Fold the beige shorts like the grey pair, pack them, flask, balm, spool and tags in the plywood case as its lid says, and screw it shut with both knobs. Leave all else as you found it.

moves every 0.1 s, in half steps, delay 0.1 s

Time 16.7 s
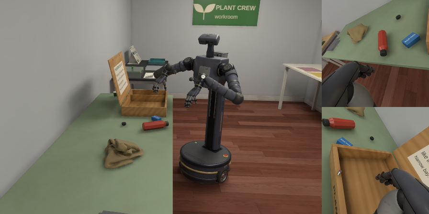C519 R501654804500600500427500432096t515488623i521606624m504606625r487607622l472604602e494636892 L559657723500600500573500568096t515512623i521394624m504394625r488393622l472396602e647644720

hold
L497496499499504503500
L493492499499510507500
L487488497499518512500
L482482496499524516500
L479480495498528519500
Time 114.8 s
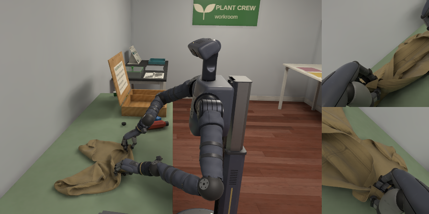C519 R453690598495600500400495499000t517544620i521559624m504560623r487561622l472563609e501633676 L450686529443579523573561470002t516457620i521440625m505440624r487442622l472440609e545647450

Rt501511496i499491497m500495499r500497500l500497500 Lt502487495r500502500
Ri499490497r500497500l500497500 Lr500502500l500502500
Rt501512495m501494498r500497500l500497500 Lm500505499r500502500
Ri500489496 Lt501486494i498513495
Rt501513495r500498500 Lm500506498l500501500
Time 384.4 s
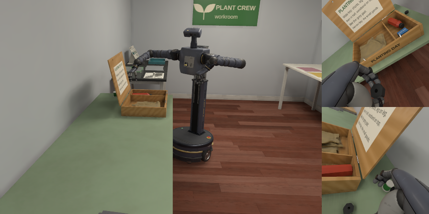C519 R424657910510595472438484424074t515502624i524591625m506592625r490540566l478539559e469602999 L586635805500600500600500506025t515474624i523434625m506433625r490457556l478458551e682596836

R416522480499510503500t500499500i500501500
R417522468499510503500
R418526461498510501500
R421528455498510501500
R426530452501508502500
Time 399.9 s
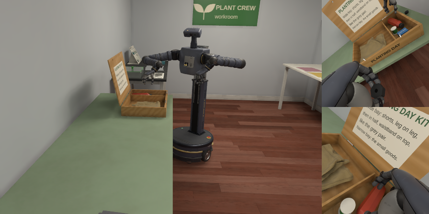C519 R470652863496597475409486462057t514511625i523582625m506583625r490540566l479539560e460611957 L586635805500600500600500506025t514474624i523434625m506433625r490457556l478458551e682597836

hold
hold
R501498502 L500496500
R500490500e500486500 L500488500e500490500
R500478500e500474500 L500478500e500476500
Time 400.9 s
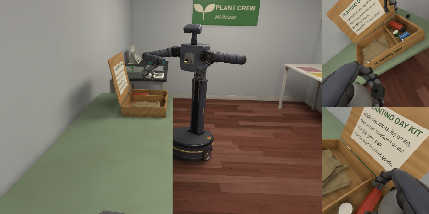C519 R470639863496597475409486462057t514511625i523582625m506583625r490540566l479539560e460599957 L586622805500600500600500506026t514475624i523434625m506434625r490457556l478458551e682585836

R500460500e500458500 L498460501e500458500
R500458500e500458500 L500458500e500458500
R498460501e500460500 L500460500e500458500
R500460500e500460500 L500460500e500458500
R500460500e500458500 L500458500e500458500
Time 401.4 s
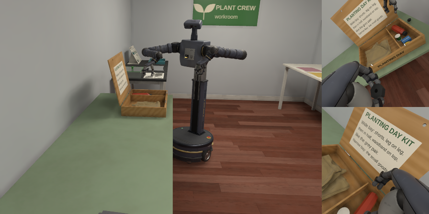C519 R470628863496597476409486462057t514511625i523582625m506583625r490540566l479539560e460587957 L586611805500600500600500506026t514475624i523434625m506434625r490457556l478458551e682574836

R500458500e500458500 L500456500e500458500
R500458500e500458500 L501458502e500458500
R500458500e500458500 L501458502e500458500
R500458500e500458500 L500458500e500458500
R500458500e500458500 L500458500e500458500
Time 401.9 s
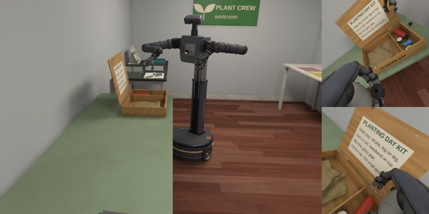C519 R470617862496597476409486462057t514511625i523582625m506583625r490540566l479539560e460576957 L586599805500600500600500506026t514475624i523434625m506434625r490457556l478458551e682563836

R500458500e500460500 L500460500e500458500
R500460500e500460500 L500460500e500458500
R501468502e501462502 L500466500e501458502
R501480502e501470502 L500478500e501466502
R498490501
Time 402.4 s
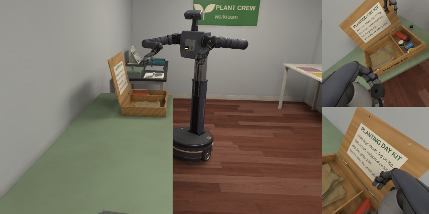C519 R470607863495597475409486462057t514511625i523582625m506583625r490540566l479539560e460566957 L586590805500600500600500506026t514475624i523434625m506434625r490457556l478458551e682552836

L501498502
R500500500
hold
L500498500
R499498503
R491494518494502496500
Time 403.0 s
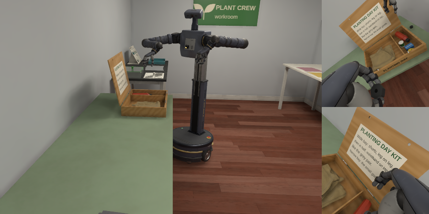C519 R470607863495597476409486462057t514511625i523582625m506583625r490540566l479539560e460565957 L586590805500600500600500506026t514475624i523434625m506434625r490457556l478458551e682552836

R482488536486502494500
R475482553478504491500m500499500
R469480563471504488500m501500500
R465480569468504485500t501505500i500498500m500498500r500500499l500500499
R463480573465506484500t501502500i500499500r499500500l500501500
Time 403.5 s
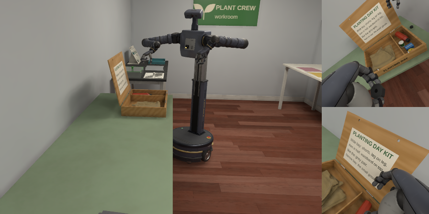C519 R464603874502591458406487467057t514511625i523582625m506583625r490540566l479539560e460566982 L586590805500600500600500506026t514475624i523434625m506434625r490457556l478458551e682552836

R463478573466506486500t501504500i500498500l500500499
R464478572468506485500t500499500i501500500m500500501l500500501
R463480568468504485500i500499500m500499500
R461482565466506486500t500500499m501500500r501500500
R454484555468506485500m500499500
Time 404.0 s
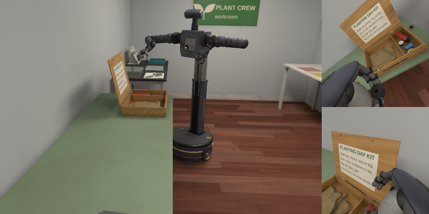C519 R455597892510573432403491476053t515513625i524581625m506581625r489540566l478539560e470558999 L586590805500600500600500506026t514475624i523434625m506434625r490457556l478458551e682552836

R448488544467506483500t500500499
R438492533467506483500t500500501i500499500m500499500
R434496524469506482500t500500501i501500500
R430498517469508482500t500505500i500498500m500498499r500500499l500500499
R434500515471508483500t500501500i500499500m500499500r499500500
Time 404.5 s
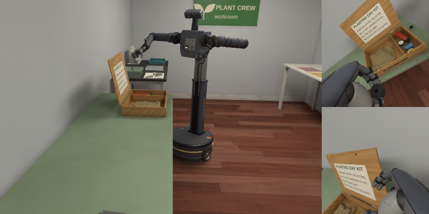C519 R439594901514547413401499483051t515514625i524580625m507580625r490540566l479539560e476553999 L586590805500600500600500506026t514475624i523434625m506434625r490457556l478458551e682552836

R456500511480504488500
R484500504493502495500l501500500
hold
hold
Lt503479494i498508498
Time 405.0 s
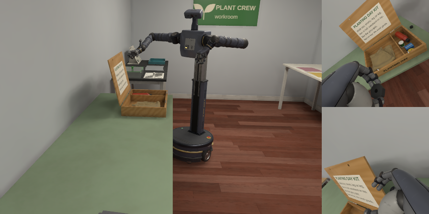C519 R432593903515536408401504486049t515515625i524579625m506579625r490540566l479539559e476554999 L586590805500600500600500506026t514475624i523434625m506434625r490457556l478458551e682552836

hold
hold
hold
hold
hold
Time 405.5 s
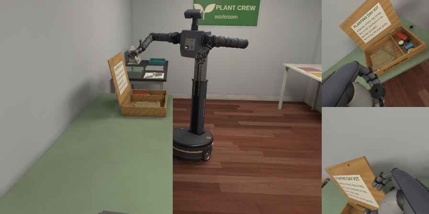C519 R432593903515536408401504486049t515515625i524579625m506579625r490540566l479539559e476554999 L586590805500600500600500506026t516474624i523434625m506434625r490457556l478458551e682552836

Lt500479494
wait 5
Lt499480494
R489500501494500496500
R471500505487502493500e504530503 Le500500500
R462500508484504490500e510552506 Le500500500
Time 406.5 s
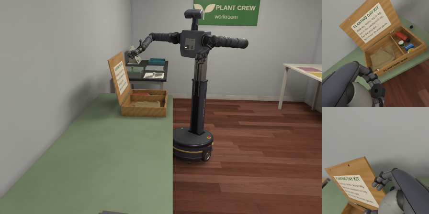C519 R430593903515534407401506486049t515515625i524579625m506579625r490540566l479539559e475554999 L586590805500600500600500506026t515474624i522434625m506434625r490457556l478458551e682552836

R459500512479506490500t500501500i500499500m500499500e513574509 Le500498500
R450502516470508490500
R426500526461512486500
R400500537453518479500
R391504537452520475500
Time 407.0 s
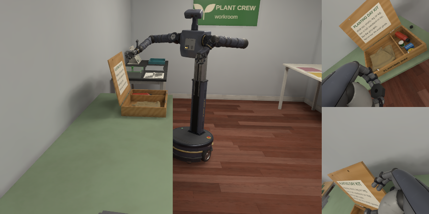C519 R422592900517519403402513485048t515515625i524578625m506578625r490540566l479539559e476570999 L586590805500600500600500506026t515474624i522434625m506434625r490457556l478458551e682551836

R423506507470512484500
R462496465486504494500
R483496448
R494496449
R500496469
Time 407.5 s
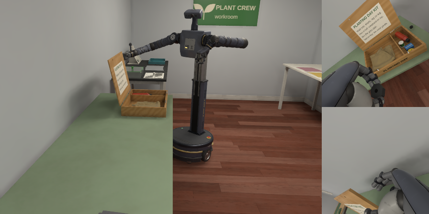C519 R407592897510497401403521490048t515515625i524578625m506578625r490540566l479539559e473581999 L586590805500600500600500506026t515474624i522434625m506434625r490457556l478458551e682551836

hold
hold
R499500503
hold
Rt500501500
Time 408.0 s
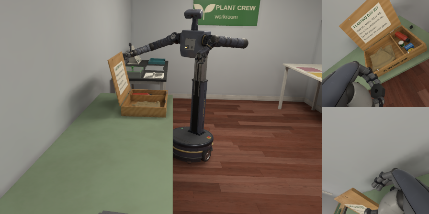C519 R406592895509497400403521490048t515515625i524578625m506578625r490540566l479539559e473581999 L586590806500600500600500506026t515474624i522434625m506434625r490457556l478458551e682551836

R502500490t500505500i500497500m500497500r500500499 Lt499480494
R500498482t500503500r501500500
R499498471t500507499i500496500m500496499r500500499
R498500465t500502500i500497500m500497500r500500501
R500500460t500504500m500498500r499500500
